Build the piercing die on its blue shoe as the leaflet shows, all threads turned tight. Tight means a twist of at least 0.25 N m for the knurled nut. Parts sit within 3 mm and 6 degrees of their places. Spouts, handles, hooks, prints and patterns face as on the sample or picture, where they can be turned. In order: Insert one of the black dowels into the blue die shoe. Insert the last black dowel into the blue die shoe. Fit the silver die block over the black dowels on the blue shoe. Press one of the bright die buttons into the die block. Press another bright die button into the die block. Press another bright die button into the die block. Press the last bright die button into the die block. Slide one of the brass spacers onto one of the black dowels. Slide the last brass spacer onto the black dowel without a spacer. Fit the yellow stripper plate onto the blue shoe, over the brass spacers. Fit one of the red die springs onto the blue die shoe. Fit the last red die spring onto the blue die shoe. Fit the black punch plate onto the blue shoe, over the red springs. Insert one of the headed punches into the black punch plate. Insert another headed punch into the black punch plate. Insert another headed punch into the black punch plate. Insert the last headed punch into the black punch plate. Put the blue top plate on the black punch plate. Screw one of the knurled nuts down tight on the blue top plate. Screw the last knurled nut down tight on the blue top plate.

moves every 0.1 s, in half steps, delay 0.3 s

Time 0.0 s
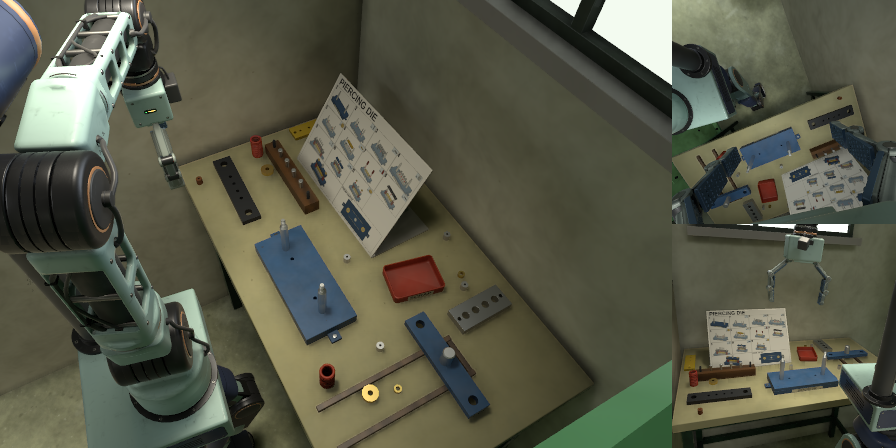C553 R428669417499600504464496593138e437590327

hold
B500502502
B501508506
B502516512
B503524517
B503529520
B503531522
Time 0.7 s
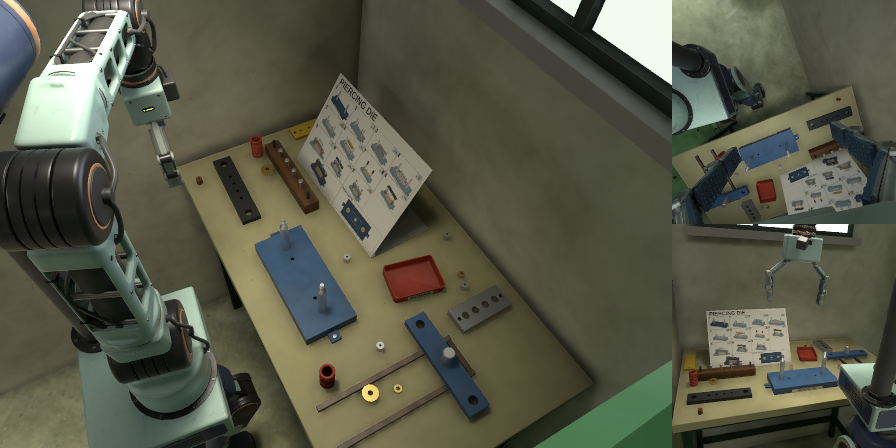C553 R426668420499600505463495593138e436590330

B503530523
B502528521
B502523517
B502516511
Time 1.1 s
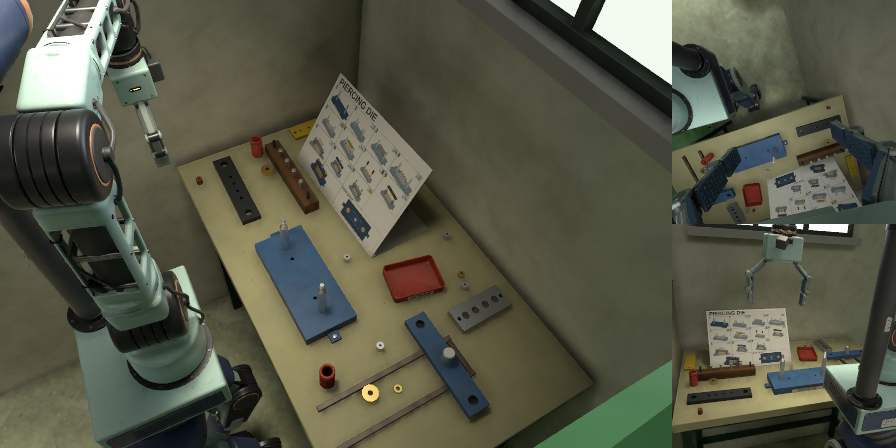C553 R416669433499600504457496590138e432590343

B501507506
hold
hold
hold
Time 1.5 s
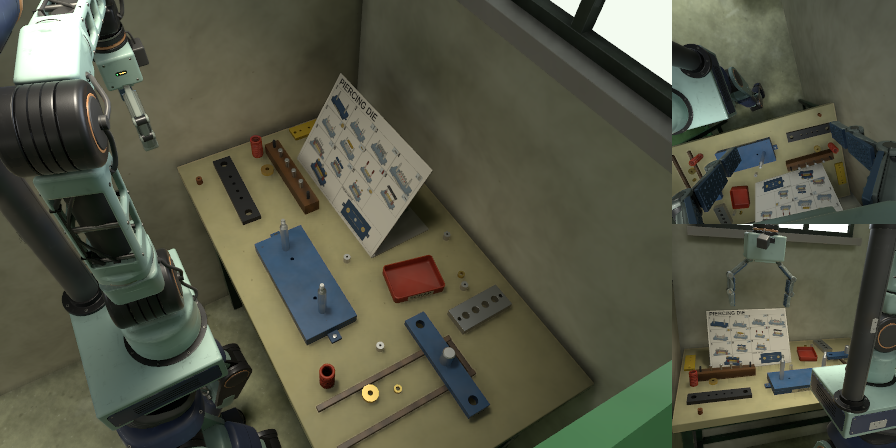C553 R410669440499600504453496588138e429590351

hold
hold
R502502501500500500460
R506508509500500500460
R512516518500498500460
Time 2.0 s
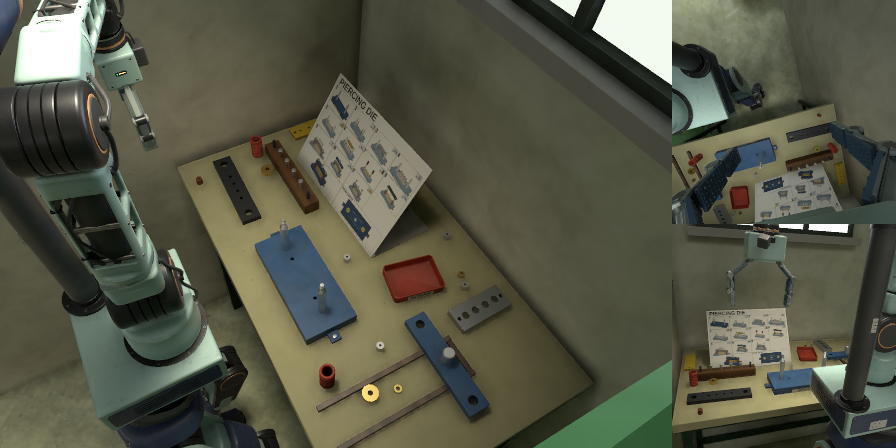C553 R410669439499600504453496588138e430590351

R520526531500496500460
R529536542498496499460
R537546555498496499460
R543554564500494500460
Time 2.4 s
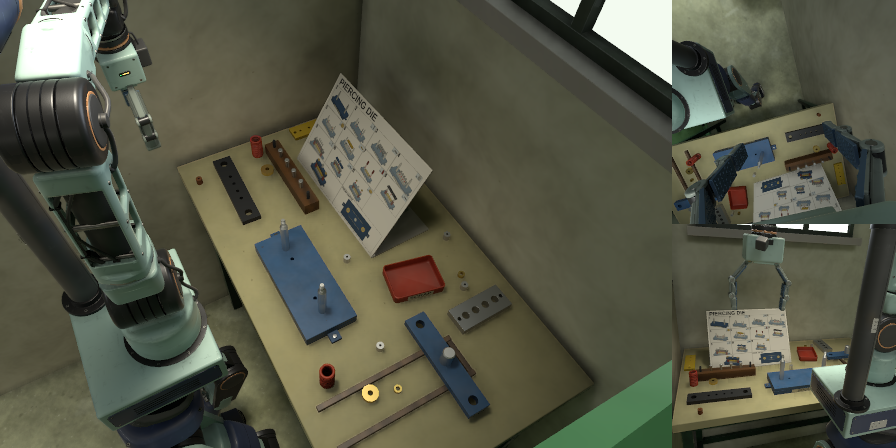C553 R412671442499600504452496588108e428590355

R546560567500492500460
R546558567500494500463
R546558567501494498500
R545558568501494498500
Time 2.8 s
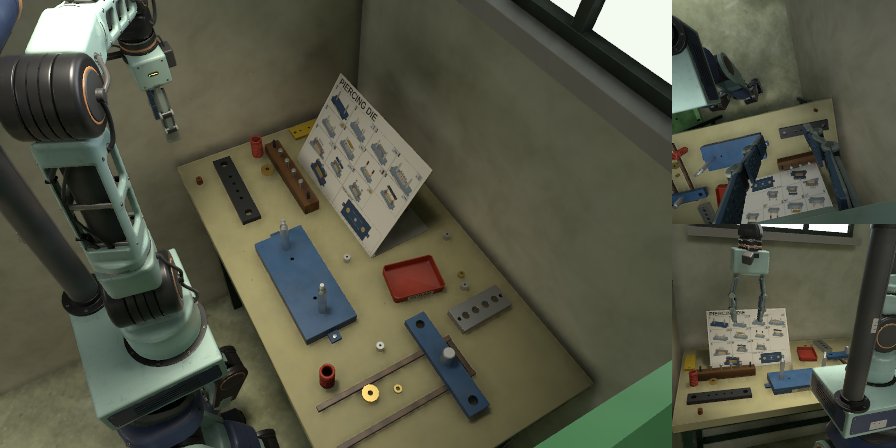C553 R420682455499600503449497586050e424591370

R546558569500494500500
R548558568500494500500
R546558567501494498500
R545558568501494498500
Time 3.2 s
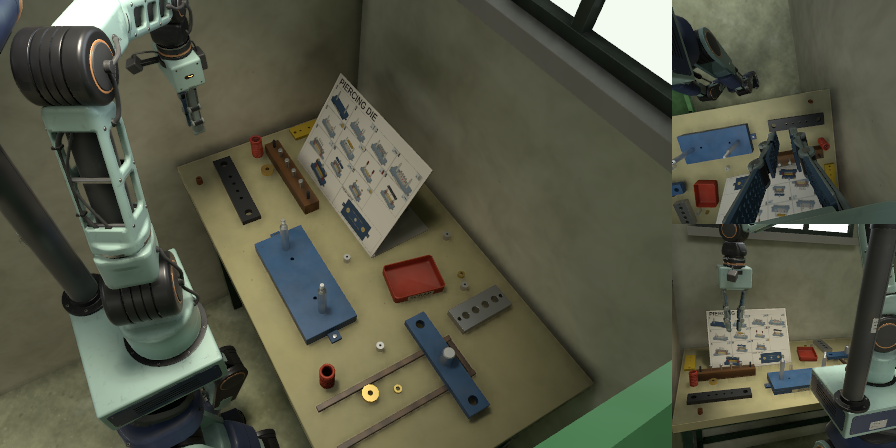C553 R430695470499600502445498583020e423596389

R544560570501492498500
R546560569501492498500
R546558567503494500500
R544558566503494500500
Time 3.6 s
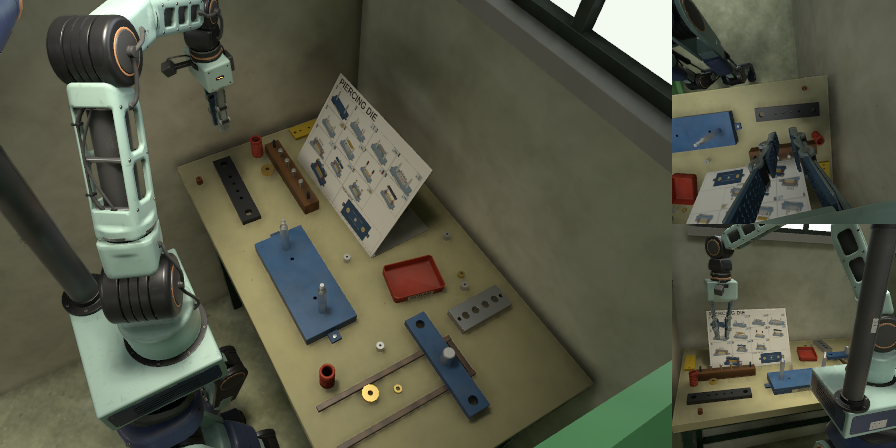C553 R440708485499600501441499581020e425606407

R543560567500494500500
R545562568500494500500
R543564564501494498500
R541564560503494500500
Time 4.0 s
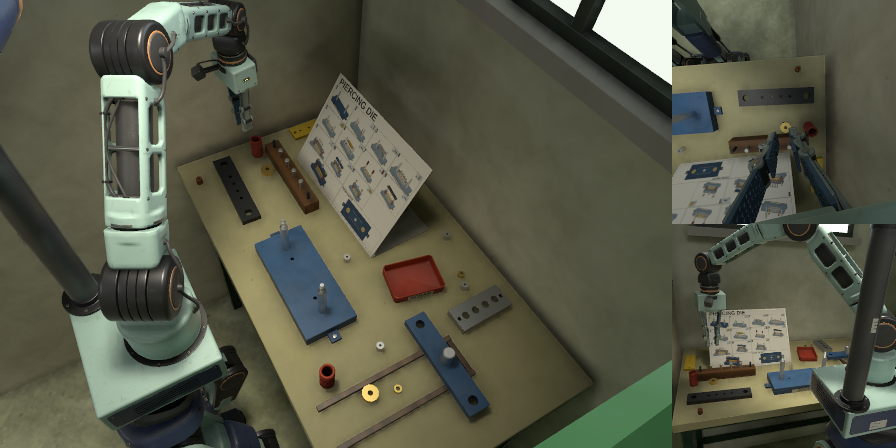C553 R450721499499600500437499577020e431620423

R531556549503496500500
R525548537501498498500
R514538525501498498500
R508530513
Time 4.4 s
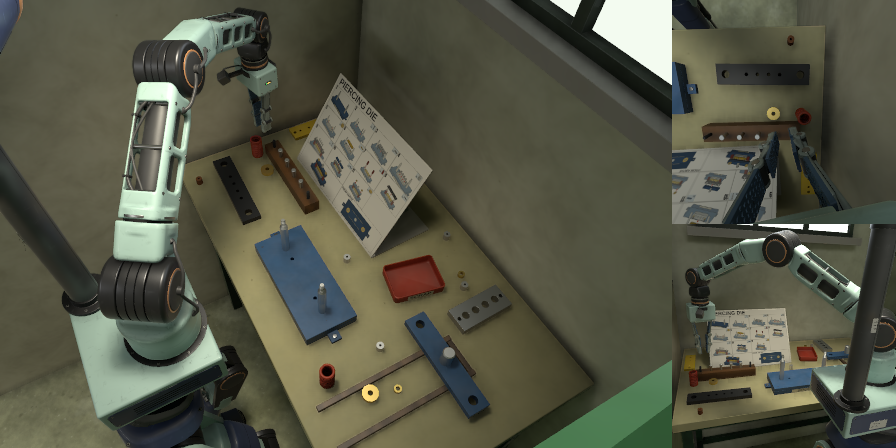C553 R459735513499600499433500575020e437638435

R504520505
R499512502
R498508499
R500504500
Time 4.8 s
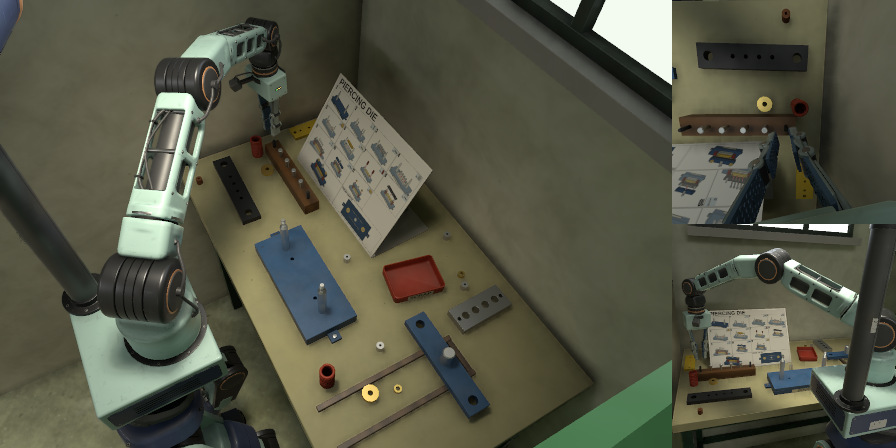C553 R462743518500600499432500574020e439645438

hold
hold
hold
R499512502
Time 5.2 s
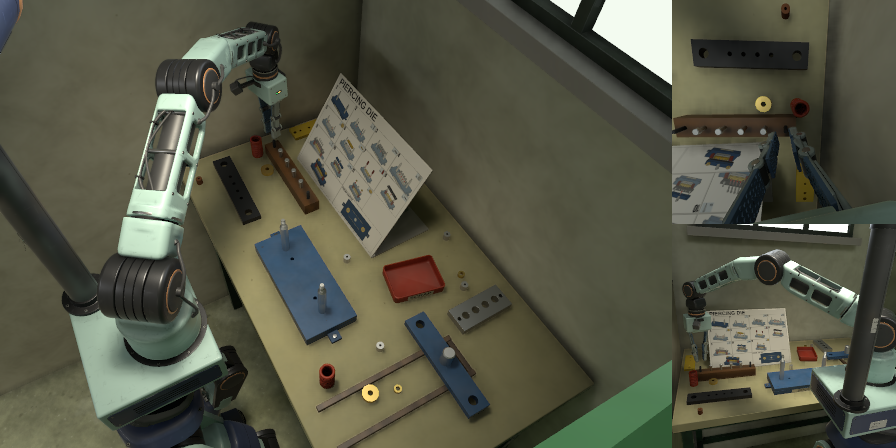C553 R462745518500600500432500574020e439645438

R500524503
R501534506
R503540507
R502538504
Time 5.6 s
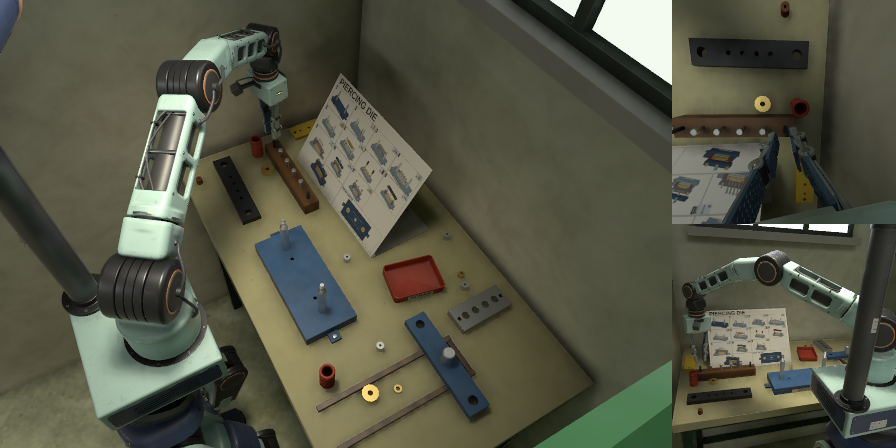C553 R462747518500600500433500574020e439647439

R502530501
R500522500
R500514500
R500508500
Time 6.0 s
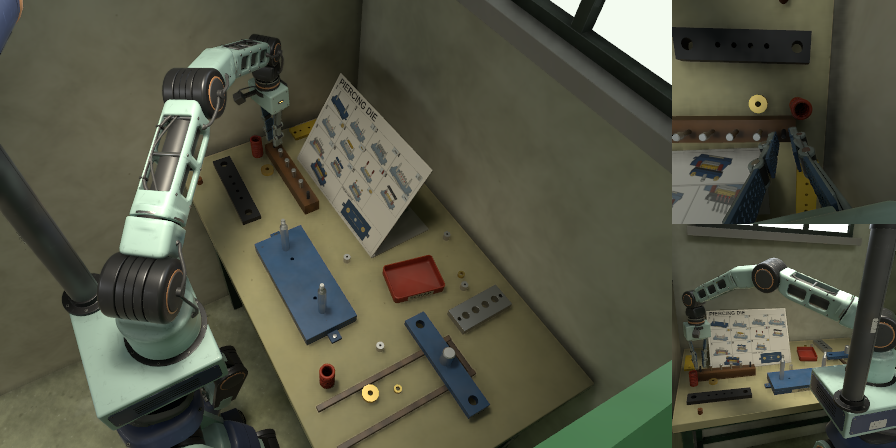C553 R463755519500600500433500574020e440652441

hold
R500502500
R500502500502498501480
hold
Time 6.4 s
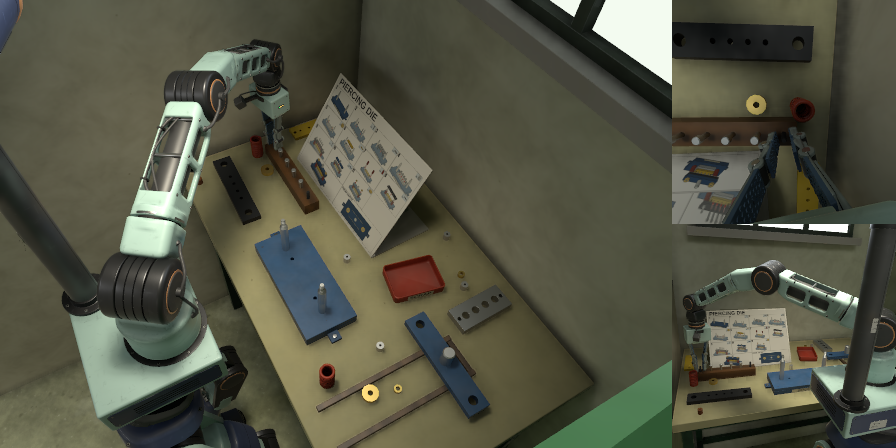C553 R463757519500600500433500574020e440653441

R500498500500500500500
hold
hold
hold
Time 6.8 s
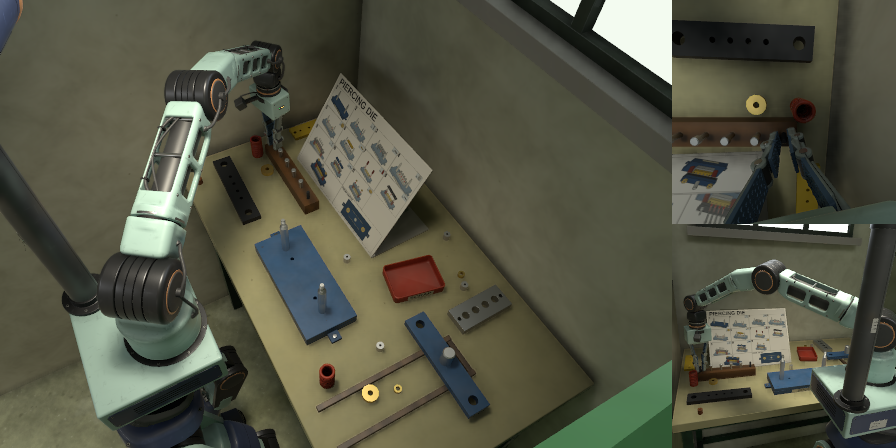C553 R463757519500600500432500573008e440653441

hold
hold
R500488500
R500472500
R501450498
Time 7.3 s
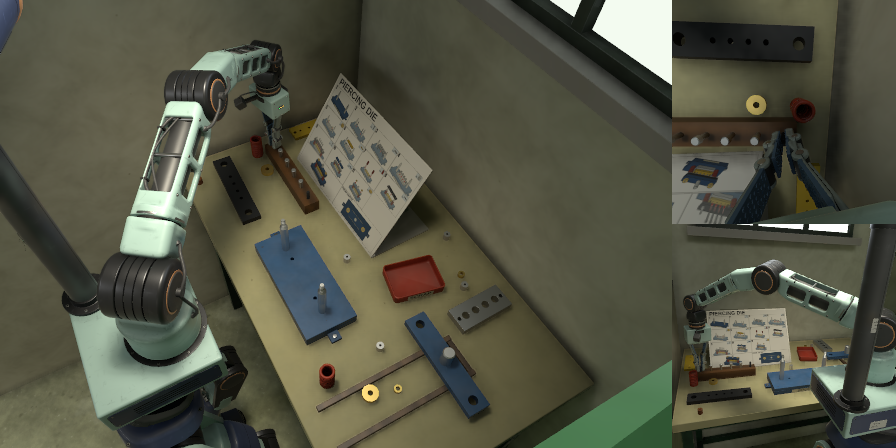C553 R463757519500600500432500573007e440653441

R503434495500498500500
R519424477500492500500
R534422455498486499500
R547430437498480499500
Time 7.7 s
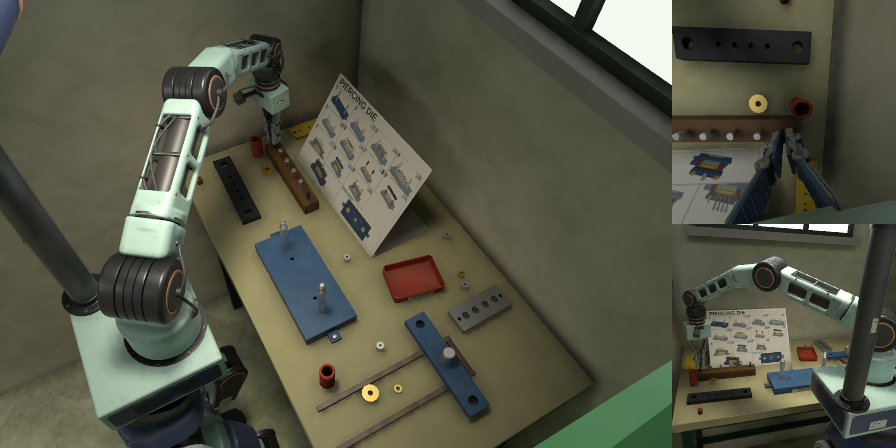C553 R463749519500600500432499573007e440647439

R551444428497476500500
R552454419499472502500
R547462413499470502500
R544466406498470499500
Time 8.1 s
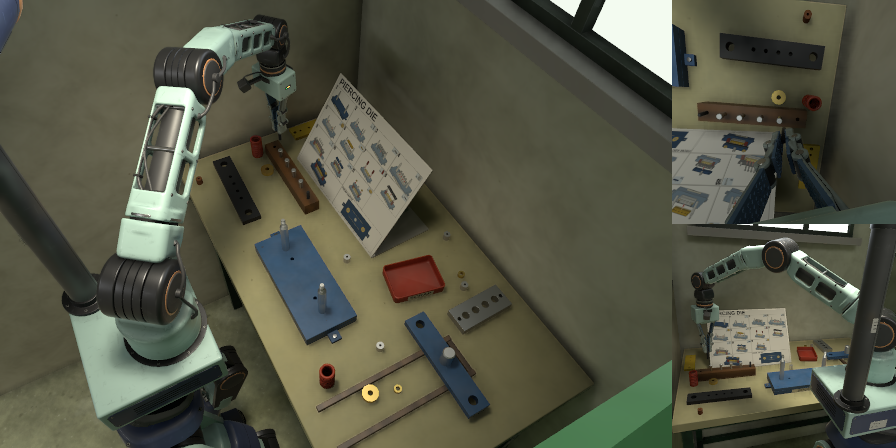C553 R471734508500600501423500564007e444630429

R537472406498470499500
R529474403497468500500
R526472401497468500500
R518472398497468500500
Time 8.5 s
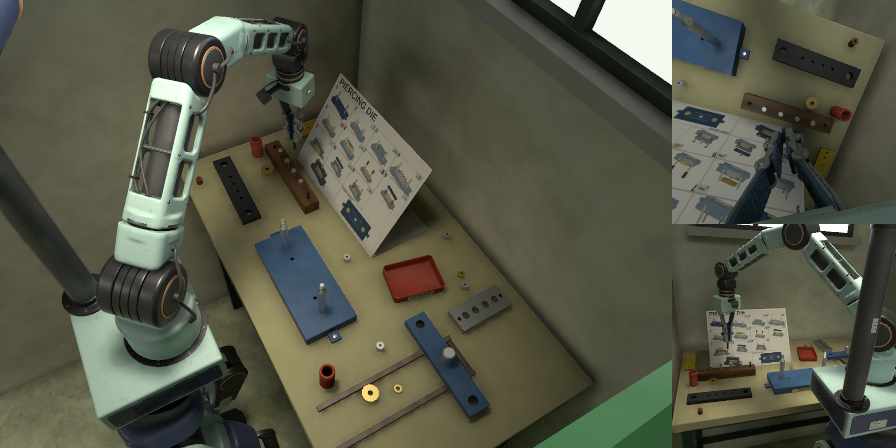C553 R481725489500600501411500545007e448615414

R508474398497470500500
R502476396498468499500
R497480397498468499500
R488490396497470500500
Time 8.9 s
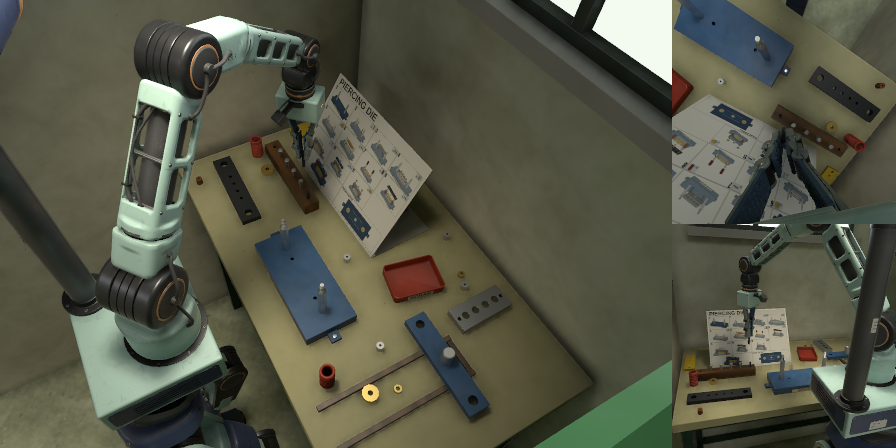C553 R486719466500600501402500522007e448603398

R482504397497470500500
R478526403497472500500
R475550414497474500500
R478572433497480500500
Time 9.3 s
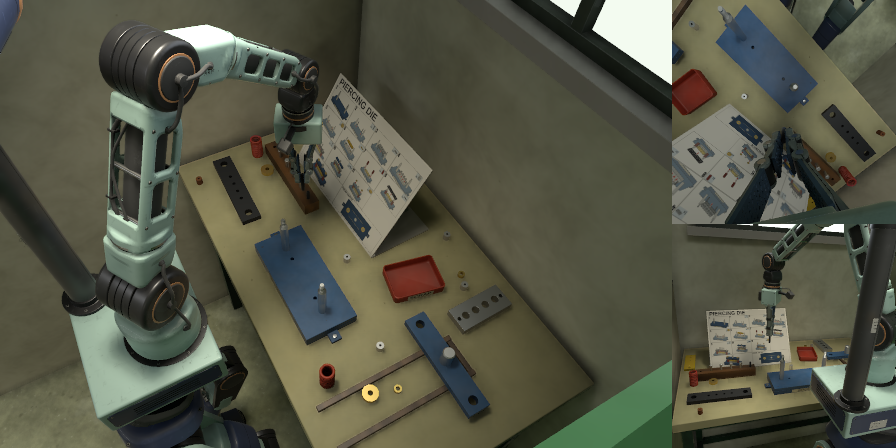C553 R485716443500600501400500499007e443595381

R482586453499486502500
R490582473500492500500
R495570487500496500500
R498550496
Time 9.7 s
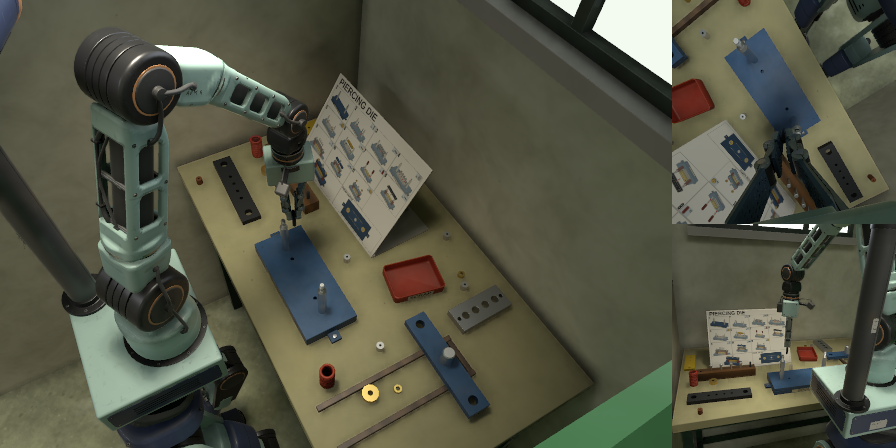C553 R480729426500600500402500481007e444595379

R498536499
R500524497
R500514500
R500506500
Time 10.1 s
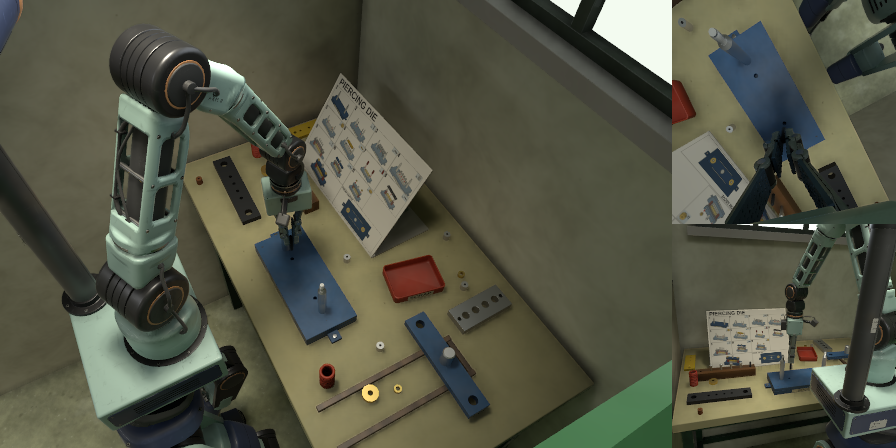C553 R479742423499600500402499478007e450599387

R500502500
R500502500
hold
hold
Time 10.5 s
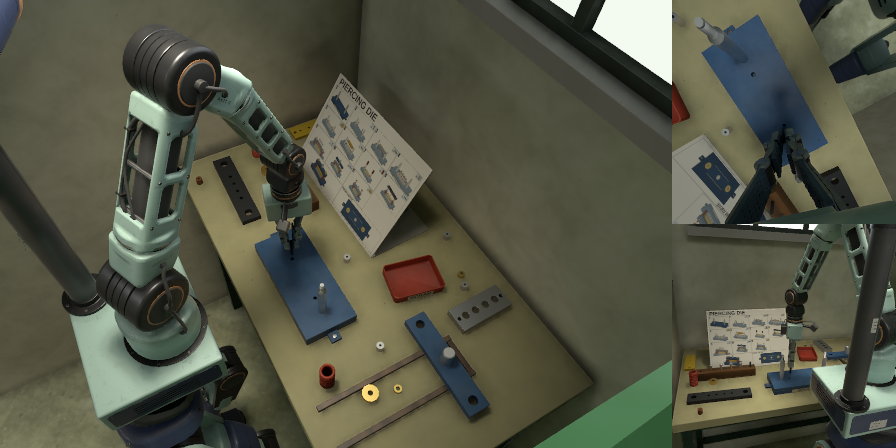C553 R479745423500600500402500478007e451600388

hold
R500504500
R500510500
R499518502
R497520500
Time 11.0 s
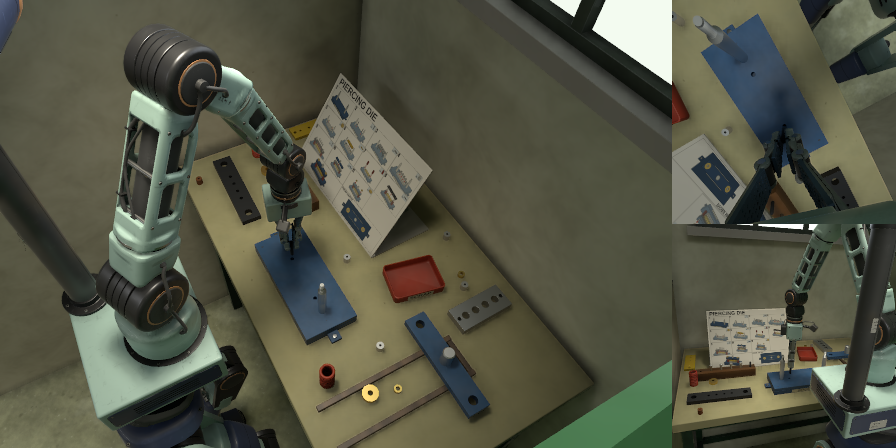C553 R479746423500600500402500478007e452600388

R499516502
R500512500
R500512500
R500512500
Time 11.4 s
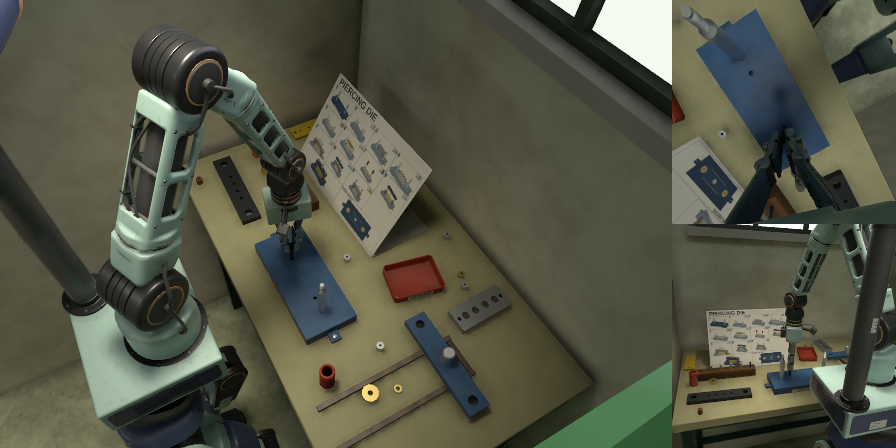C553 R479749423500600500402500478007e454602391

R498510499
R500512497
hold
hold
